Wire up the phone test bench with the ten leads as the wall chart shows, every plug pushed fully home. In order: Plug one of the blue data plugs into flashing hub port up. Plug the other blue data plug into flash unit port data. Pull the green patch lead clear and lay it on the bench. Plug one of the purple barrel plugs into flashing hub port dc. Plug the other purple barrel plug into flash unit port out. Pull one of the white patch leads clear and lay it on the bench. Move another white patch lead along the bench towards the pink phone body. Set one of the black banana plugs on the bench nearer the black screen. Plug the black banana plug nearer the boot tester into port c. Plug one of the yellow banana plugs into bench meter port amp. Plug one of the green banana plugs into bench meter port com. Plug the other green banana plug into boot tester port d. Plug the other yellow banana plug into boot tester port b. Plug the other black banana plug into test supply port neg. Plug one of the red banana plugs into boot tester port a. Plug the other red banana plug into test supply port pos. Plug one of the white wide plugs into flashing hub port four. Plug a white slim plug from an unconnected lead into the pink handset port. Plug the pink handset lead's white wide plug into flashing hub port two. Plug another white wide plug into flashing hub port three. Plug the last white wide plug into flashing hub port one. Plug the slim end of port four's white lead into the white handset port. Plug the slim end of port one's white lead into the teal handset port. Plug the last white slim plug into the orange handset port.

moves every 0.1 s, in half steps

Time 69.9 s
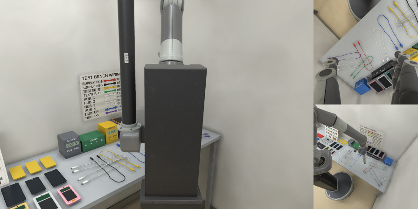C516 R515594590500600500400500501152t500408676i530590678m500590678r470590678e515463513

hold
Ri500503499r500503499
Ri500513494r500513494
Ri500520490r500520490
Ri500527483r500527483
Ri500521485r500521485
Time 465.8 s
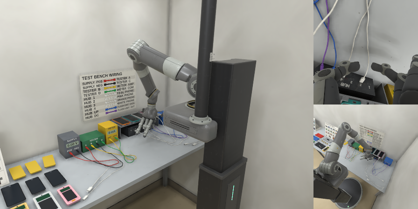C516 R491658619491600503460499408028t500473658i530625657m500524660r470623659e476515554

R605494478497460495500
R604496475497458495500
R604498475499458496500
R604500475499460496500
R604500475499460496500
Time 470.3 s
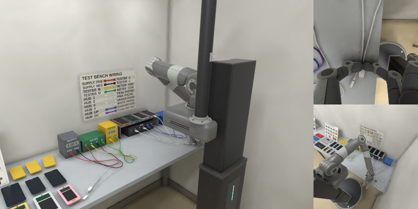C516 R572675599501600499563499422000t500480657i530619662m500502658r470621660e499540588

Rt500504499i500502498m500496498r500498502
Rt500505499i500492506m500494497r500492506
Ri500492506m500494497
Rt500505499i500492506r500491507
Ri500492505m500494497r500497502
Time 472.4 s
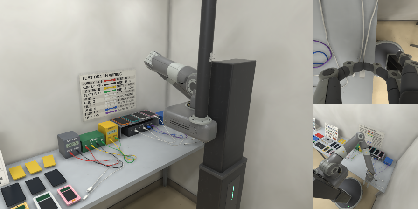C516 R572664598501600499563498422000t500483658i530594676m500502660r470598675e497532585

R496484499t500509495i500502499m500487491r500498501
R492466498i500501500r500497501
R488440499
R482420499500502500500t500509495
R480410497500506500500i500499500e476430450
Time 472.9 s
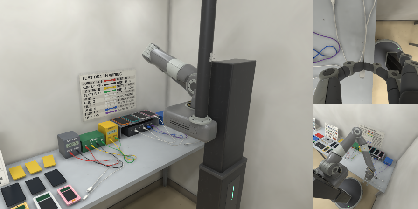C516 R570652598501600499562499422000t500483658i530595676m500502660r470595676e494521579

R481406495498510499500e479430447
R479406494498514499500e484428442
R476406496500514500500e484430434
R475406493499514502500e483436430
R471406491498514501500
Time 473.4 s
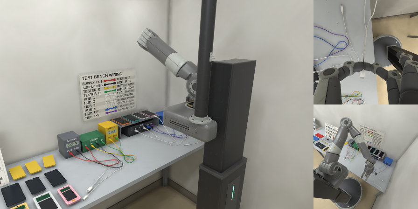C516 R562623596501600499551499414000t500483658i530595676m500502660r470595676e489501561

R468408490498514499500
R466408489498514499500
R464408487498514499500e485460414
R464410487500514500500e483470413
R462412486500514500500
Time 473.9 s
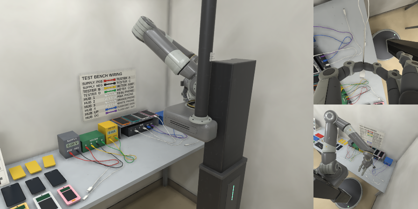C516 R553597593501600499539499408000t500483658i530595676m500502660r470595676e484488537

R459412483498514499500
R456416478498514499500
R451420475498516501500
R444424469498516501500
R441430464500514500500e489510408
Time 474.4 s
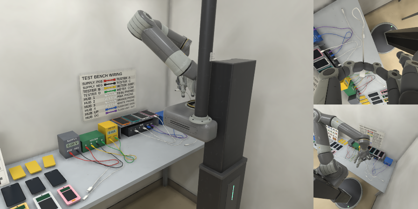C516 R539575585500600499525499403000t500483658i530595676m500502660r470595676e482484511

R440434462500512500500
R436436461498514501500
R440440462498514501500
R445446465498510499500
R455456474498506501500
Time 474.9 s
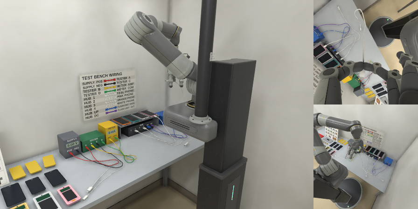C516 R523558575501600499514499401000t500483658i530595676m500502660r470595676e482488487

R470470482498504501500
R486486492
hold
hold
hold
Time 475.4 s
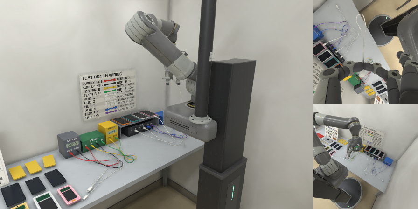C516 R520556573500600498512498401000t500483658i530595676m500502660r470595676e483488483

hold
hold
hold
hold
hold
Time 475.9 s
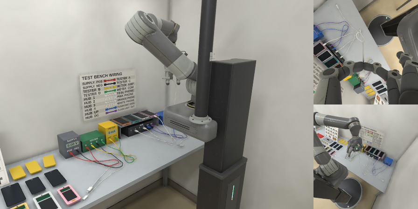C516 R520556573500600498512498401000t500483658i530595676m500502660r470595676e483488483

hold
hold
hold
hold
hold
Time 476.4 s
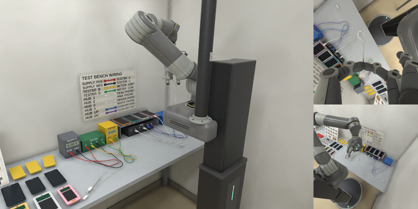C516 R520556573500600498512498401000t500483658i530595676m500502660r470595676e483488483

hold
hold
hold
hold
hold
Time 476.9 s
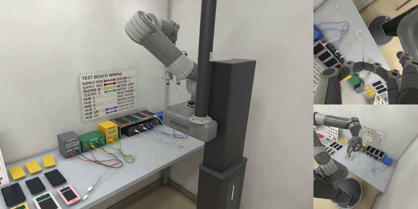C516 R520556573500600498512498401000t500483658i530595676m500502660r470595676e483488483

hold
hold
hold
hold
R486500490500502500500
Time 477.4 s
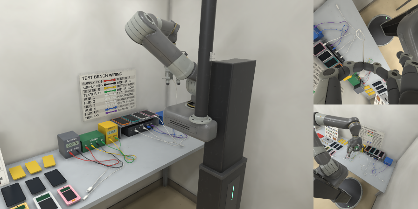C516 R520556573500600498512498401000t500483658i530595676m500502660r470595676e483488483

R470504480500504500500
R449508466502506501500
R432510453501510502500
R418512444499516502500
R408518441499518502500
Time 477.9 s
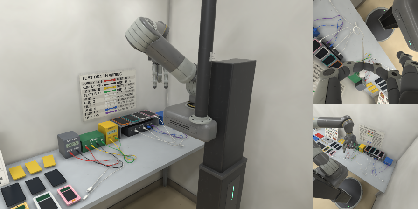C516 R502559561500600499501499400000t500483658i530595676m500502660r470595676e485495467

R406534447499516504500
R414552459499516504500
R430576482499518504500
R445596504499518504500
R456608520499518504500e459538522
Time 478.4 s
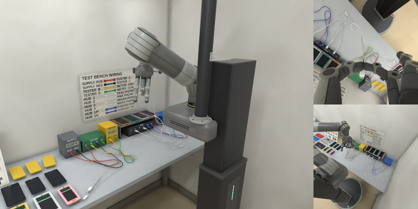C516 R483576554498600499486499401000t500483658i530595676m500502660r470595676e485503456

R466608528499518504500e452542533
R475606539501518504500e448544542
R481604549501518504500e446540556
R488602561501518504500e443544568
R495600569501518504500e445548577
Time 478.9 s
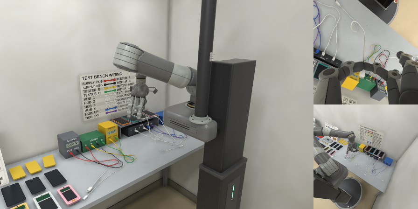C516 R476608568496600499468498405000t500483658i530595676m500502660r470595676e471516470

R498596570501518502500e450550580
R498594570503518503500e458552582
R498598570503518503500e463556579
R501600566503518503500e469562579
R505604559503518503500e476562570
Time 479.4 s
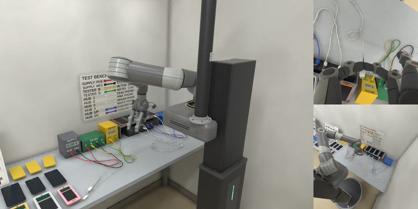C516 R475633585495600501453499412000t500483658i530595676m500502660r470595676e459531493

R509604554503518503500e482566570
R514590557501518502500e487562573
R520572567501518502500e493550581
R525546585503516503500e500540589
R530528601503516503500e507532601
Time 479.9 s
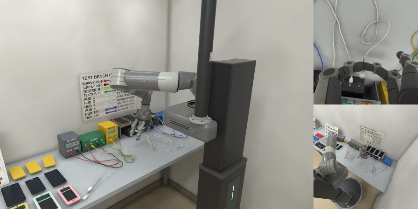C516 R480655606494600503438499422000t500483658i530595676m500502660r470595676e456546515

R528532598503516503500e512534598
R519544587501514502500
R497548576502510501500
R477544564502506501500
R471530548502504501500e511530530
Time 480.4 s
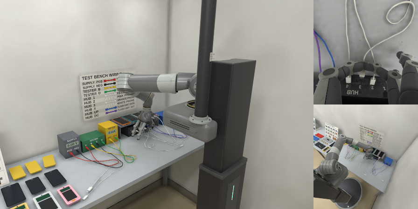C516 R480667628493600504430498429000t500483658i530595676m500502660r470595676e461555537

R475516533
R486506515
hold
hold
R495500503504500499500
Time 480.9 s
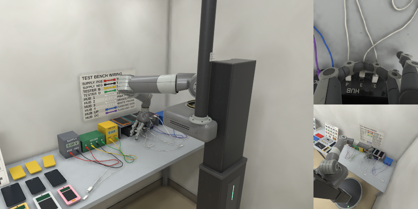C516 R478668631493600505430499429000t500483658i530595676m500502660r470595676e462558540

R492502508507500498500
R494502509
R496502507
R497502505
hold
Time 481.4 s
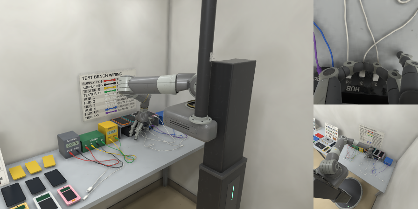C516 R476669633494600508430502429000t500483658i530595676m500502660r470595676e462559539

R498500501
hold
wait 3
R498502501
R497504503
R497504503
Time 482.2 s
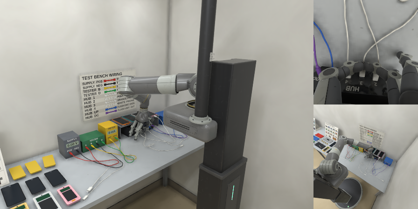C516 R476669633494600508430502429000t500483658i530595676m500502660r470595676e462560539

R495500505
R494498507
R492490508
R489484510
R490486508
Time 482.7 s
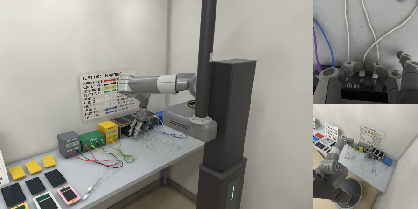C516 R475667634495600507430502429000t500483658i530595676m500502660r470595676e462559540

hold
hold
hold
R489496510504494501500
R486498513506488500500
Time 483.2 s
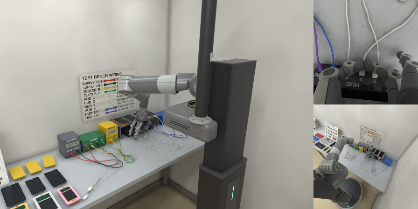C516 R475667634495600508432502427000t500483658i530595676m500502660r470595676e462559540

R484496514508486500500
R479494515510488503500
R480494513506492502500
R473492516
R471492517
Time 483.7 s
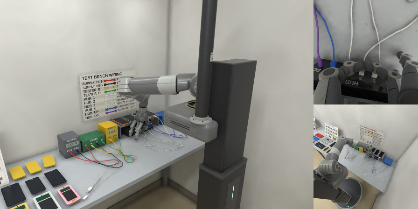C516 R475667635495599511436505423000t500483658i530595676m500502660r470595676e461560538

R468492519
R468492521
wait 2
R466490520
R463490522
R461490523
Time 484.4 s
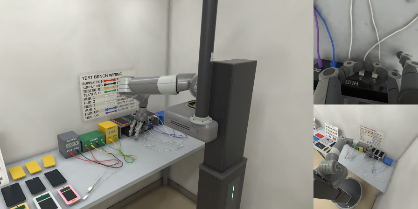C516 R474667635496599511436506423000t500483658i530595676m500502660r470595676e462560538

R461488523e501504502
Re501500504
hold
hold
hold
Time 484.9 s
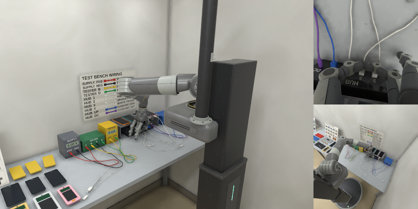C516 R474667635496599511436505424000t500483658i530595676m500502660r470595676e461561538

R475490508
R487490495t500505496i500508496m500495494r500508496
R490490491t500497498i500517491m500511498r500520489
Rt500491501i500523487m500521500r500521487
R494494498t500491500i500517489m500522502r500519487
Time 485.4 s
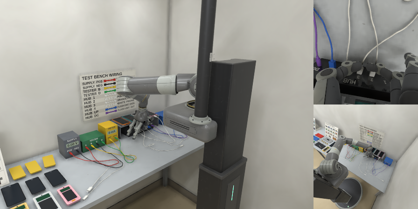C516 R473666633494599512437505423015t500477659i530614665m500515659r470614665e460559536

R499492498t500493500i500514489r500513490
R505486487500498500500t500495500
R508476475500496500500t500499499m500502500e492490473
R505470450500488500500t500501499
R494472426498480499500
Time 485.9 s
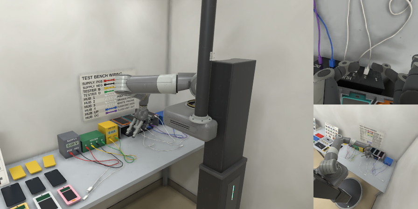C516 R474661627493599512441506420029t500472658i530624657m500525660r470624657e459556529

R480480408498470499500
R468490399497462497500e489490408
R463494397497460497500e494496405
R462496399497460497500e499494409
R462498399497460497500e504492412
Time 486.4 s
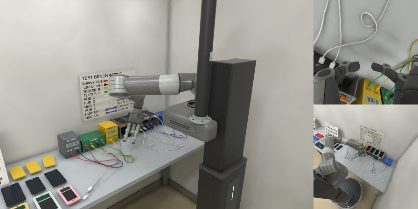C516 R465658597491599507476505403028t500473658i530625657m500525660r470624657e456552504

R464498400497460497500e509496409
R462498399497458497500
R462498399497458497500
R462498399499460498500e525498413
R462500399499460498500e529498412
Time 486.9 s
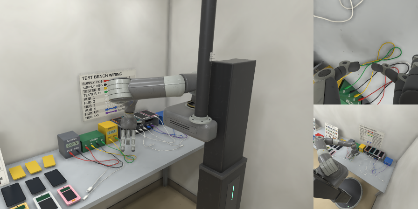C516 R455657571492600503512504401028t500473658i530625657m500525660r470624657e461551478

R462500399499460498500e532496417
R462500401497460497500e535496420
R462502399497460495500e538498425
R460502399499458496500e542498426
R460500399499458498500e545500431
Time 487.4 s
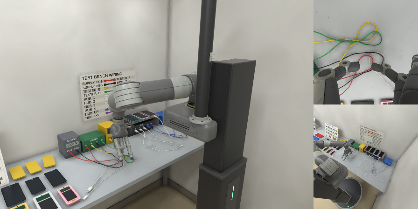C516 R443658540496600499553502415028t500473658i530625657m500525660r470624657e472551455

R464500400499460498500e545500437
R462500399499460498500e546498442
R460502399501460498500e547502446
R462506401501460496500e543508455
R462510401501460498500e539508462
